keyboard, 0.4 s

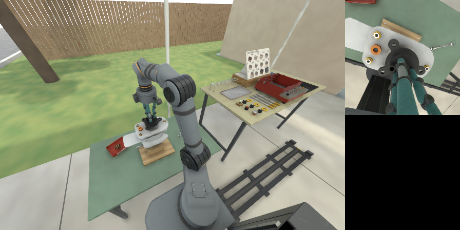R -134 488 521, 0 100 0, -4 0 100, 28. Base. Camera 864, 0 67 74, 100 0 0

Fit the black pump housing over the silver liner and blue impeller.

> f23 x28
